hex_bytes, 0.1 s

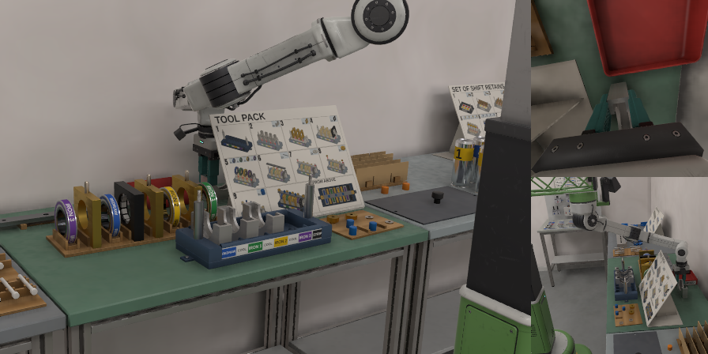R -135 525 1916, -1 100 0, -60 0 80, 32. Base. Camera 584, 1 26 97, 100 -5 0

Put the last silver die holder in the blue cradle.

804809741800800800FFF800800800
